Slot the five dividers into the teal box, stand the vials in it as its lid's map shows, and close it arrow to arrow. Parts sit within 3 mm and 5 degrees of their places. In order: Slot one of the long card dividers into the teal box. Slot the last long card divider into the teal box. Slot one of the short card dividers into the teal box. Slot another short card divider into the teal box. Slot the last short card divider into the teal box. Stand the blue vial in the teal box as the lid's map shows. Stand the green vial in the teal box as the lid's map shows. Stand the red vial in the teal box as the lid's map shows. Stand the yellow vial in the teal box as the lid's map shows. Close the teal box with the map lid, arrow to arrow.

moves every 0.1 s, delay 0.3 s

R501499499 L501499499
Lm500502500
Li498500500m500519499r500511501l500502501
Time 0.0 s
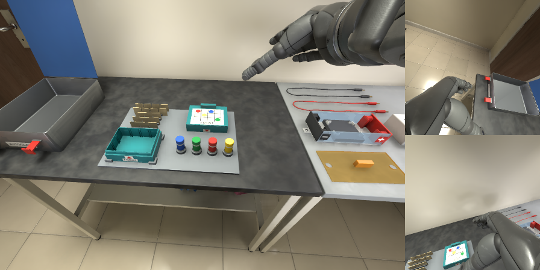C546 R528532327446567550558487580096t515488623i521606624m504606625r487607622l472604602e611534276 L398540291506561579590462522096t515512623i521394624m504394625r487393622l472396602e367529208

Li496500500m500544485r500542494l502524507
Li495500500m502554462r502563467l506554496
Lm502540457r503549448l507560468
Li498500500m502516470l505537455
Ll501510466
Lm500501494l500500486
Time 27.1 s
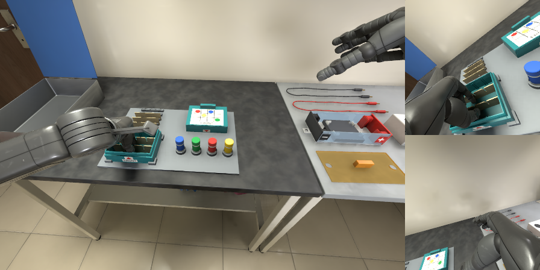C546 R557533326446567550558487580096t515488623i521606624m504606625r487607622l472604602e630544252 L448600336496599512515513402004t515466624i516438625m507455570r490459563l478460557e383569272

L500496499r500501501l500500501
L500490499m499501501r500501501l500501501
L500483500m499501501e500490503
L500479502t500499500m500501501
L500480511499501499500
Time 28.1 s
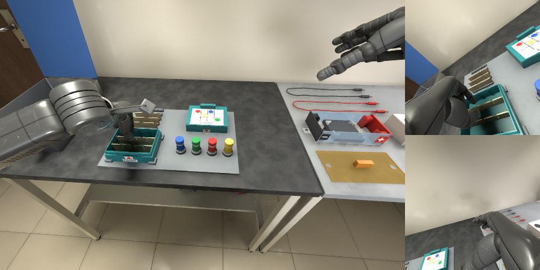C546 R557532326446567550558487580096t515488623i521606624m504606625r487607622l472604602e630544252 L449591345497600509513510401005t515468624i516439626m506456574r490460566l479461560e386564277

L503501551497504498500e528494522
L503505545497503499500
L502510533498502499500
L501513519
L499510508
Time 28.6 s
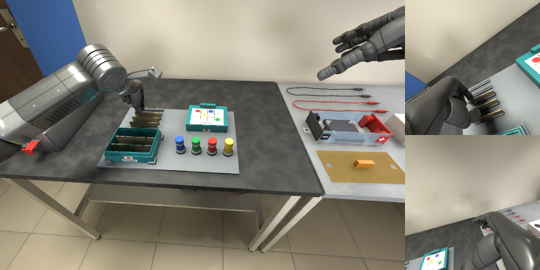C546 R557532326446567550558487580096t515488623i521606624m504606625r487607622l472604602e630544251 L451592370500600501507501400004t515467624i516439626m506456574r490460566l479461560e400562288

L499505501
L499501499
L499500499500500500500
hold
L500499499
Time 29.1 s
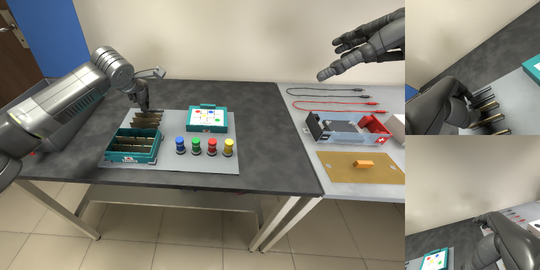C546 R557533326446567550558487580096t515488623i521606624m504606625r487607622l472604602e630544251 L451596375500600500506500400004t515467624i516439626m506456574r490460566l479461560e403564290

hold
hold
hold
L500498499
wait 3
L499504498500501500500
L499509498
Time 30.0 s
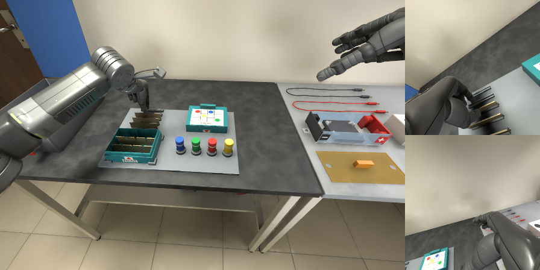C546 R557533326446567550558487580096t515488623i521606624m504606625r487607622l472604602e630544251 L451596375500600500506500400004t515467624i516439626m506456574r490460566l479461560e403564290

L498513499
L499512499
hold
L500502499
hold
hold
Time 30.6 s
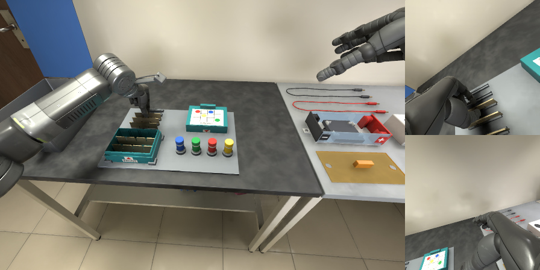C546 R557533326446567550558487580096t515488623i521606624m504606625r487607622l472604602e630544251 L451601375500600500505500400004t515467624i516439626m506456574r490460566l479461560e403566289

hold
Lt500497500i500503500
Lt500495500i501505500
Lt500495500i501506500
Lt500495500i501506500
Lt499495500i500506500
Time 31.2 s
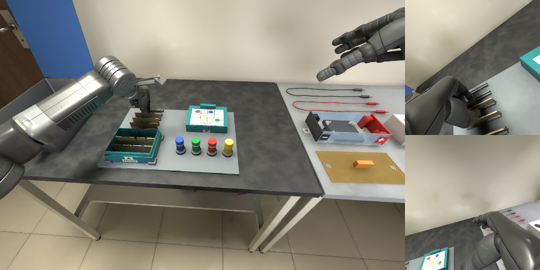C546 R557533326446567550558487580096t515488623i521606624m504606625r487607622l472604602e630544251 L451601375500600500505500400001t515465625i516442626m506456574r490460566l479461560e403566290

Lt499495500
Lt500497498i500504498r500500499
Lt501492497i501507497m500500497r500500497l500499498
L499499499t501490496i501507497l501500497
L499494499i501505498m500500497r500500497l501499497
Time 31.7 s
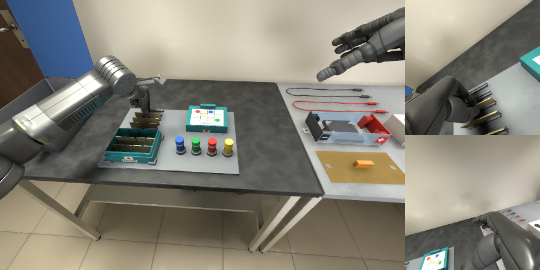C546 R557533326446567550558487580096t515488623i521606624m504606625r487607622l472604602e630544251 L451601375500600500505500400000t515461625i516448626m506456574r490460566l479461560e403566290

L499487499t502490497m500500497r500500497l501499497
L500476499m500500497r500500497
L500470499
L500472499m500500497r500500497l500500498
L499480499
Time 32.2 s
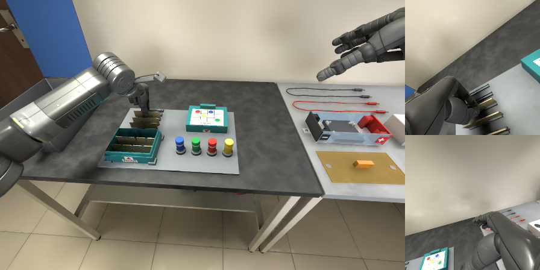C546 R557533326446567550558487580096t515488623i521606624m504606625r487607622l472604602e630544251 L451595375500600500505500400000t515462625i517450625m506456569r490460561l479460555e403565290

L499490499m500500497r500499497l500500498
hold
Lm500500497l500499498
hold
Lm500499498r500499499
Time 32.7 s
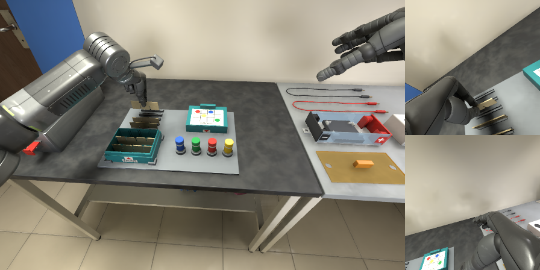C546 R557533326446567550558487580096t515488623i521606624m504606625r487607622l472604602e630544251 L451589375500600500505500400000t515462625i517450625m506456565r490459557l479459552e404561291

hold
hold
Lt501490496i500504498r499498499l500499500
hold
L499499499
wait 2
L500499496500504500500
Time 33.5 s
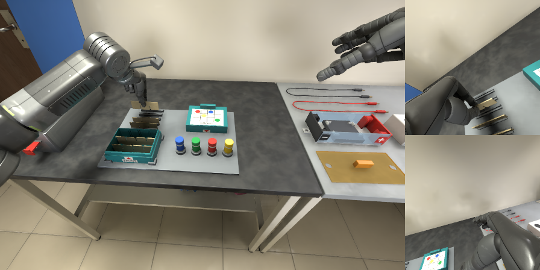C546 R557533326446567550558487580096t515488623i521606624m504606625r487607622l472604602e630544251 L451589375500600500505500400000t515462624i517450625m506455563r490457556l478458551e404561291

L501499491501510500500e491499496
L502499484501519500500
L503499477501527500500
L504498473501532500500
L504499471501535501500
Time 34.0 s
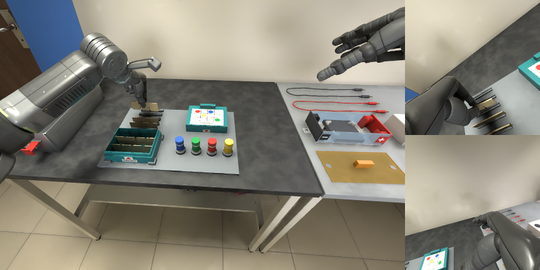C546 R557532326446567550558487580096t515488623i521606624m504606625r487607622l472604602e630544251 L452588371500600501488501401000t515462624i517450625m506455563r490457556l478458551e400561289

L504499470502536500500
L505500470501536500500
L505499470501536500500
L505499470501536500500e493503493
L504499471501536500500e495502495
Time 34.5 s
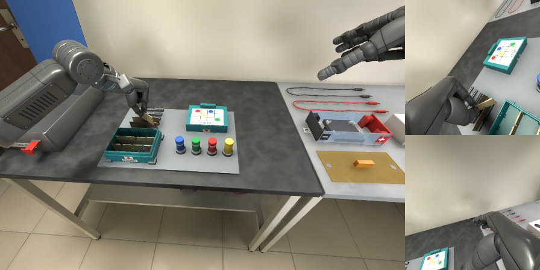C546 R557532326446567550558487580096t515488623i521606624m504606625r487607622l472604602e630544251 L454589358500600503439502420000t515462624i517450625m506455563r490457556l478458551e391564281

L505499471501535500500t502489497i500503499
L504499472501534500500
L504499474501532500500
L503499480501525500500
L502500486500517501500
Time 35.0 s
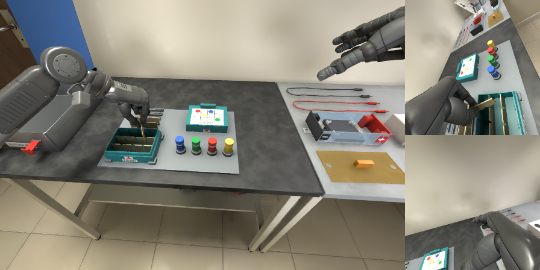C546 R557532326446567550558487580096t515488623i521606624m504606625r487607622l472604602e630544252 L456589345502600505405503468000t515462624i517450625m506455563r490457556l478458551e389566279

L501499493
L500499497500503500500
L500499499
hold
hold
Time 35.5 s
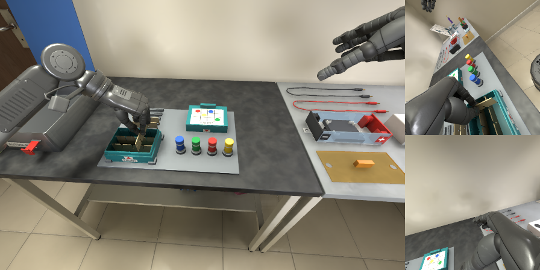C546 R557532326446567550558487580096t515488623i521606624m504606625r487607622l472604602e630544252 L457589339502600505400503494000t515461624i517449625m506455563r490457556l478458551e390567280

L500499499500500499500
L499500500500501498500
L499502500
L499504499
L500503497
hold
L500501498498500500500
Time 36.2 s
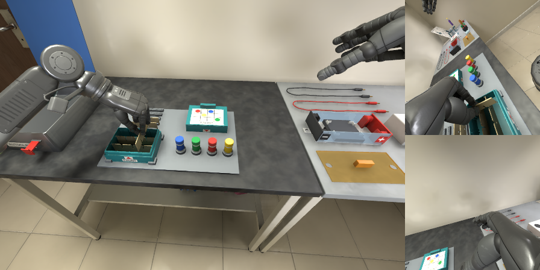C546 R557532326446567550558487580096t515488623i521606624m504606625r487607622l472604602e630544252 L457589339504600505400505495000t515461624i517449625m506455563r490457556l478458551e389568279

L500503500496500500500
L500506501495500500500
L500506502496500500500
L500504500
hold
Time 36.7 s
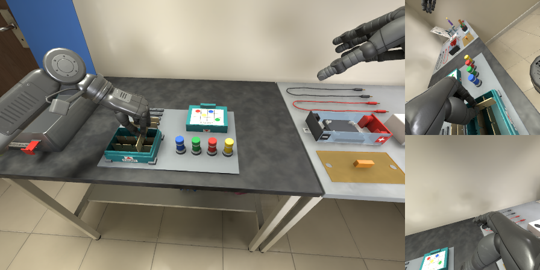C546 R557532326446567550558487580096t515488623i521606624m504606625r487607622l472604602e630544252 L457591339504600501400505495000t515461624i517449625m506455563r490457556l478458551e390569280

hold
hold
L499499500
hold
hold
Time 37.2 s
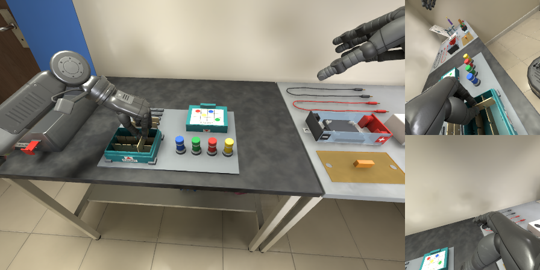C546 R557532326446567550558487580096t515488623i521606624m504606625r487607622l472604602e630544252 L457593339504600499400504495000t515461624i517449625m506455563r490457556l478458551e391569280

L500502499
L500506499
L500511499
L500512499
L500512499
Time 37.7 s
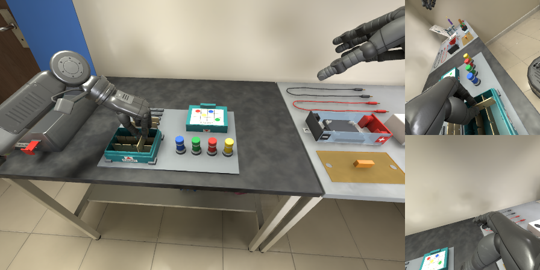C546 R557532326446567550558487580096t515488623i521606624m504606625r487607622l472604602e630544252 L457594339504600499400504495000t515461624i517449626m506455563r490457556l478458551e391570280

L499510499
hold
L500501499
hold
hold
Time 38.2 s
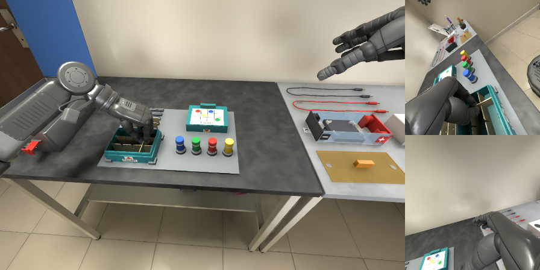C546 R557532326446567550558487580096t515488623i521606624m504606625r487607622l472604602e630544251 L457599339504600499400504495000t515461624i517449626m506455563r490457556l478458551e391572279

hold
Lt502492498i501504499
Lt500497499i500501500
Lt500501500i500499500
L500500499t500501500i500499500
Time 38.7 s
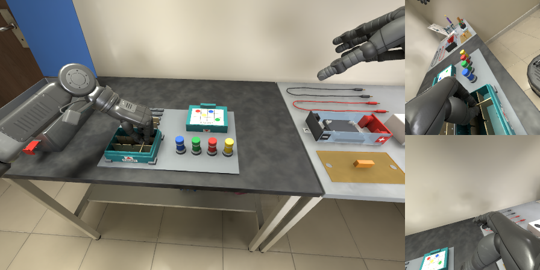C546 R557532326446567550558487580096t515488623i521606624m504606625r487607622l472604602e630544252 L457599339504600499400504495000t515461624i517449626m506455563r490457556l478458551e391573279

Lt500502500i499498501
Lt500502500i499496501
L499499499t501505499i499491500m500500502r500501501l500501501
Lt500505500i499491500m500501506r500501502l500500503
Lt500502500i499494500m500501507r500502506l500501504
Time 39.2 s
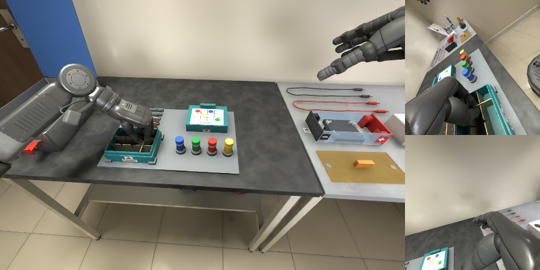C546 R557532326446567550558487580096t515488623i521606624m504606625r487607622l472604602e630544252 L457600339504600499400504495000t515464625i516447626m506455563r490457556l478458551e391573279

Li500497500m500500504r500501504l501502506
Lm500499504r501503504l501502503
Lm500500502r500502503l500500502
Lm500500502r500501503l500500502
Lm500500502
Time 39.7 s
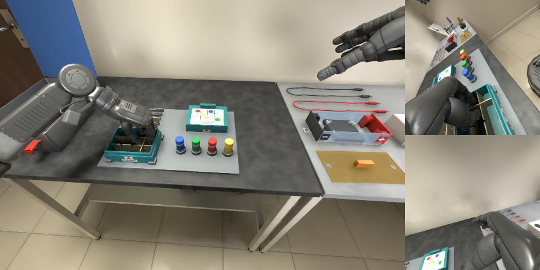C546 R557532326446567550558487580096t515488623i521606624m504606625r487607622l472604602e630544252 L457600339504600499400504495005t515468625i516439626m507456570r490460562l478460557e391573279

Li499500500
Lr500499501
L500498499m500501501r500499501l501501501
L500492499500499500500r500499501e499494501
L500486500500498500500r500500501
L498484504500492500500
L497486509500485501500
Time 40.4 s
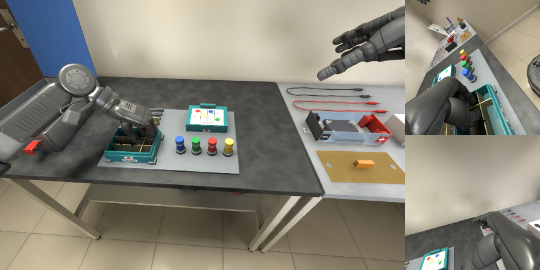C546 R557532326446567550558487580096t515488623i521606624m504606625r487607622l472604602e630544252 L457599339504600499400504495005t515468625i515439626m507456574r490460565l479461559e391572279

L496489515500476501500
L496491519500469501500
L495495521500466501500
L494496522500465501500
L494498522500465501500e499492501
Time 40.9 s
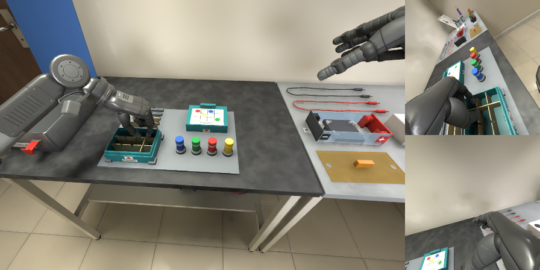C546 R557532326446567550558487580096t515488623i521606624m504606625r487607622l472604602e630544252 L456593344503600500404503471005t515468625i515439626m507457574r490460566l479461560e389568279

L495498522500465500500
L495499521500465500500
L496499521500465501500
L495500521499465501500
L495500522500465501500
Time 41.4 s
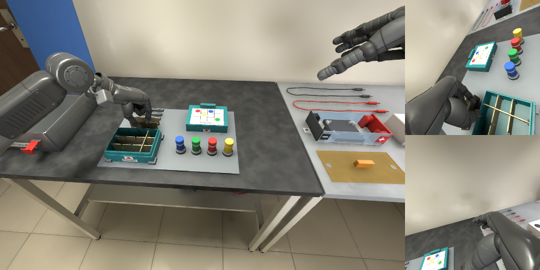C546 R557532326446567550558487580096t515488623i521606624m504606625r487607622l472604602e630544252 L454592355502600500437502423005t515468625i515439626m507457574r490460566l479461560e389565279

L495501520500467501500
L496503518500471501500
L497505513500478501500
L498506507500487501500e509498506
L499504502500494500500
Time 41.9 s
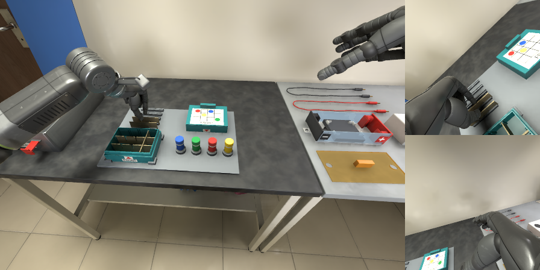C546 R557532326446567550558487580096t515488623i521606624m504606625r487607622l472604602e630544251 L451593365500600500489500401005t515468625i515439626m507457574r490460566l479461560e396564286

hold
hold
hold
L499504500
L499509500
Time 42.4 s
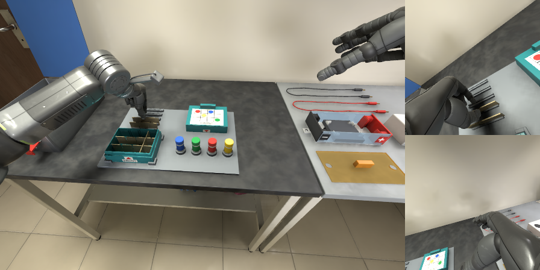C546 R557532326446567550558487580096t515488623i521606624m504606625r487607622l472604602e630544251 L451596368500600500506500400005t515468625i515439626m507457574r490460566l479461560e399564287

L499513499
L499511499
L500507499
L500502499
hold
